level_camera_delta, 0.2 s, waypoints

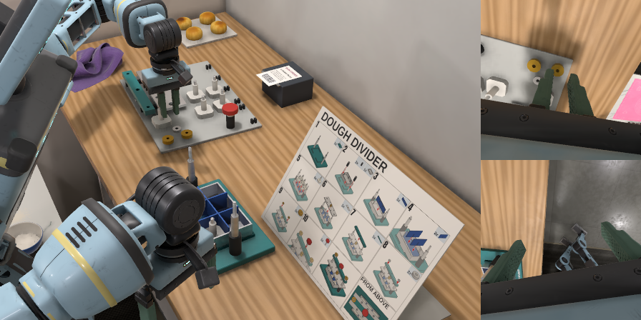R -97 731 593, 0 100 0, -65 0 -76, 110. L -187 835 1289, 0 100 0, -89 0 -45, 22. Base. Camera 1789, -1 61 79, 100 1 0

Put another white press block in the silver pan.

R500500500 L483513550501500500500 B500500500
